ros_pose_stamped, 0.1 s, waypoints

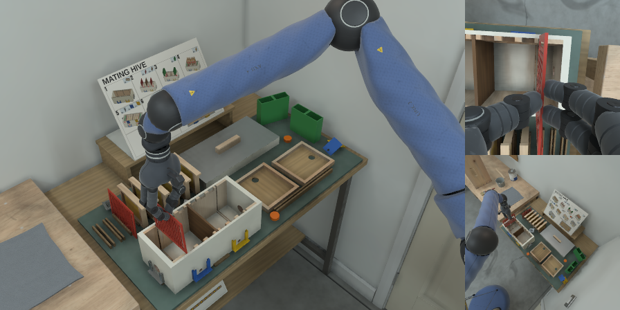R 582 -825 267, 5 8 -100, 97 23 7, 0, tips 0 -11 176, 15 9 178, -15 9 178. Base. Camera 818 -18 1189, -36 -65 -66, -87 49 -1
pose: {position: {x: 0.5820, y: -0.8249, z: 0.2666}, orientation: {x: -0.619, y: -0.784, z: -0.047, w: 0.006}}
gripper: {position: 0.0000}
thumb: {thumb_x: 0.0000, thumb_y: -0.0112, thumb_z: 0.1759}
index: {index_x: 0.0152, index_y: 0.0088, index_z: 0.1777}
middle: {middle_x: -0.0152, middle_y: 0.0089, middle_z: 0.1780}
base: {forward: 0.0000, left: 0.0000, turn_left: 0.000}

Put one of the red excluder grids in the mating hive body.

pose: {position: {x: 0.5820, y: -0.8282, z: 0.2660}, orientation: {x: -0.620, y: -0.784, z: -0.047, w: 0.005}}
thumb: {thumb_x: 0.0000, thumb_y: 0.0022, thumb_z: 0.1699}
index: {index_x: 0.0152, index_y: -0.0009, index_z: 0.1736}
middle: {middle_x: -0.0152, middle_y: -0.0018, middle_z: 0.1737}
base: {forward: -0.0005, left: 0.0003, turn_left: 0.001}
